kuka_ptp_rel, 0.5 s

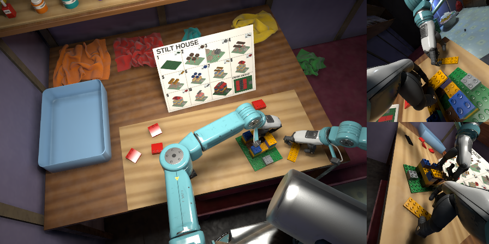R joints 80 76 -87 126 75 -42 0, 433 -242 824, 0 0 -100, 63 77 0, 33, tips 16 13 111, 16 79 111, 6 44 75. L joints 92 4 -87 78 85 -53 -9, 502 -132 866, 0 -1 -100, -17 99 -1, 8, tips 18 -30 107, 18 -62 108, 6 -45 66. Torso joints 218. Base. Camera 114 217 1851, 46 -4 -89, -20 -98 -7

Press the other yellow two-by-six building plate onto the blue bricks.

R: PTP_REL {A1 -1.68, A2 -0.91, A3 -0.78, A4 -1.23, A5 -2.02, A6 1.52, A7 0.23}
R: GRIP(18.2)
R: SET_thumb({thumb_x 0.2, thumb_y 5.9, thumb_z -0.3})
R: SET_index({index_x 1.5, index_y -9.5, index_z 0.2})
L: PTP_REL {A1 -0.03, A2 0.11, A3 -0.09, A4 0.54, A5 -0.34, A6 0.06, A7 0.55}
L: GRIP(4.7)
